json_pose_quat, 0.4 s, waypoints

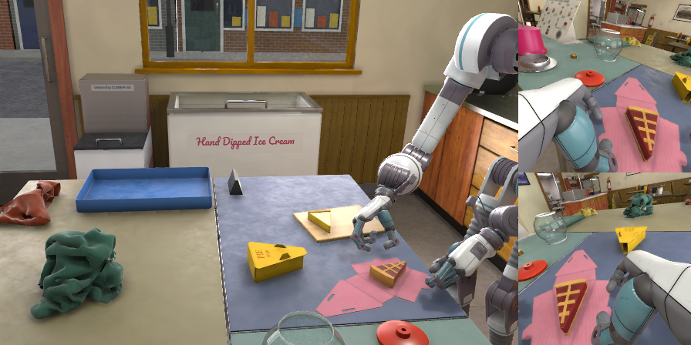R 689 48 32, 18 61 -77, 96 -27 1, 24, tips 24 27 134, 25 89 136, 9 54 93. L 664 214 31, 34 -55 -77, -85 -53 0, 24, tips 24 -27 134, 25 -89 136, 8 -54 92. Base. Camera 1598 901 722, -48 -80 -36, -86 50 3
{"right": {"position": [0.689, 0.048, 0.032], "rotation": [0.203, -0.750, -0.567, -0.273], "gripper": 0.024, "thumb": [0.024, 0.027, 0.134], "index": [0.025, 0.089, 0.136], "middle": [0.009, 0.054, 0.093]}, "left": {"position": [0.664, 0.214, 0.031], "rotation": [0.165, 0.821, -0.458, 0.299], "gripper": 0.024, "thumb": [0.024, -0.027, 0.134], "index": [0.025, -0.089, 0.136], "middle": [0.008, -0.054, 0.092]}, "base": [0.000, 0.000, 0.000]}

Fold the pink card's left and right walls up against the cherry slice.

{"right": {"position": [0.691, 0.055, 0.001], "rotation": [0.227, -0.739, -0.556, -0.306], "gripper": 0.025, "thumb": [0.024, 0.026, 0.133], "index": [0.025, 0.090, 0.135]}, "left": {"position": [0.669, 0.204, 0.001], "rotation": [0.186, 0.806, -0.451, 0.334], "gripper": 0.025, "thumb": [0.024, -0.027, 0.133], "index": [0.025, -0.090, 0.135], "middle": [0.008, -0.054, 0.093]}}
